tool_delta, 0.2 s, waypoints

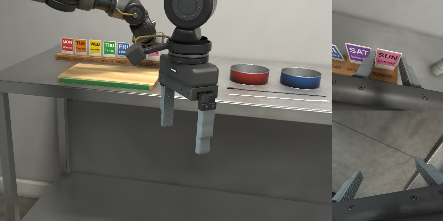R 40 266 635, 0 100 0, -45 0 89, 110. L -38 321 1607, 15 46 87, 98 1 -18, 49. Base. Camera 400, 1 34 94, 100 -4 0

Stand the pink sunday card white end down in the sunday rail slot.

R500500500 L497500503500497500488 B500500500
